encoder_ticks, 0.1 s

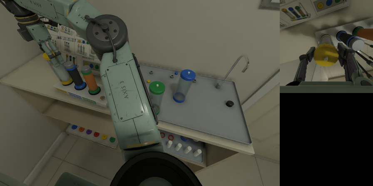R joints -29 117 -94 54 -65 102 102, 553 532 1024, 0 0 -100, -29 -96 0, 66. Torso joints 600. Base. Head 18 49. Camera 230 24 1326, 62 20 -75, 31 -95 0
1717,3381,973,2665,1306,3209,3208,66,600,0,0,2048,2252,2605

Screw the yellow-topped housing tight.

1719,3366,1003,2666,1279,3223,2897,66,600,0,0,2048,2252,2604
